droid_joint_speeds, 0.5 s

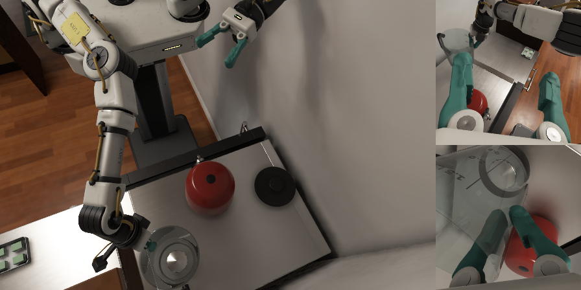R joints -26 86 -66 57 -85 -66 13, 656 -155 220, 27 24 -93, -70 -61 -36, 3. L joints 26 -5 2 133 -104 -80 -133, 392 122 525, 38 -88 -29, -93 -37 -8, 72. Torso joints 910. Camera 784 -62 958, -39 21 -90, 39 92 5

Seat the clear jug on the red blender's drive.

[-0.44, -0.37, -0.24, 0.55, -0.10, -0.31, -0.27, 1.00, 0.01, 0.48, -0.02, -0.02, 0.19, 0.45, -0.26, 0.00, 0.000]
